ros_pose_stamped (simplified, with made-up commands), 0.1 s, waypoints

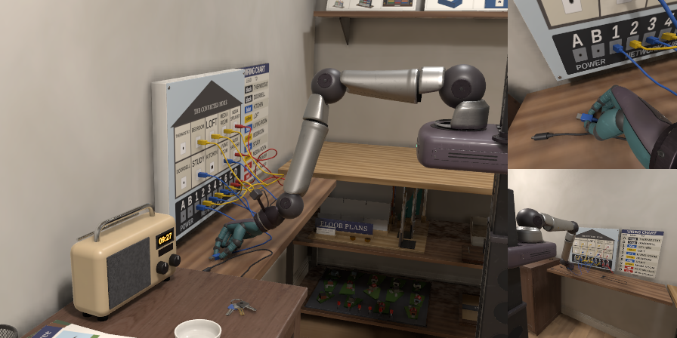R 655 202 14, 35 60 -72, 86 -51 0, 3, tips 15 33 124, 16 59 125, 6 44 66, -10 41 59, -21 41 53. Base. Camera 82 1604 624, 31 -92 -24, -95 -32 1
pose: {position: {x: 0.6551, y: 0.2024, z: 0.0139}, orientation: {x: -0.805, y: -0.457, z: -0.327, w: 0.188}}
gripper: {position: 0.0031}
thumb: {thumb_x: 0.0155, thumb_y: 0.0333, thumb_z: 0.1239}
index: {index_x: 0.0160, index_y: 0.0589, index_z: 0.1252}
middle: {middle_x: 0.0065, middle_y: 0.0440, middle_z: 0.0664}
ring: {ring_x: -0.0099, ring_y: 0.0410, ring_z: 0.0593}
little: {little_x: -0.0213, little_y: 0.0405, little_z: 0.0533}
base: {forward: 0.0000, left: 0.0000, turn_left: 0.000}

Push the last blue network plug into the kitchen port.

pose: {position: {x: 0.6550, y: 0.2026, z: 0.0216}, orientation: {x: -0.807, y: -0.458, z: -0.325, w: 0.184}}
gripper: {position: 0.0010}
thumb: {thumb_x: 0.0174, thumb_y: 0.0470, thumb_z: 0.1200}
index: {index_x: 0.0182, index_y: 0.0462, index_z: 0.1203}
middle: {middle_x: 0.0065, middle_y: 0.0448, middle_z: 0.0646}
ring: {ring_x: -0.0099, ring_y: 0.0417, ring_z: 0.0574}
little: {little_x: -0.0213, little_y: 0.0415, little_z: 0.0524}
base: {forward: 0.0000, left: 0.0006, turn_left: 0.000}
